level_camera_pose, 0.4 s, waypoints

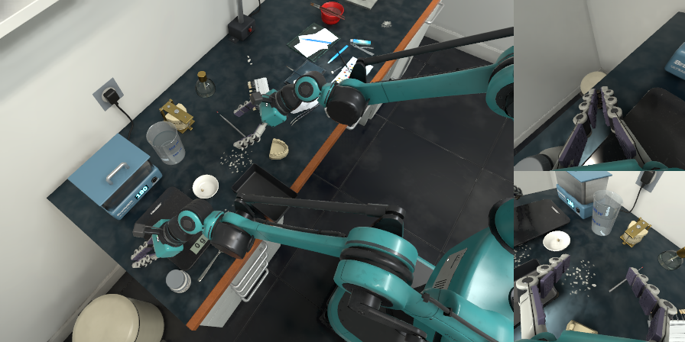R -87 762 534, -76 65 -2, -3 0 100, 102. L -352 846 174, -73 64 -24, -32 0 95, 9. Camera 887, -4 89 46, 100 4 0
R478691383424565498497500600102 L412712294427564476468500595009

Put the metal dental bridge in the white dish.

R478690383 L427705311424565494492500600008
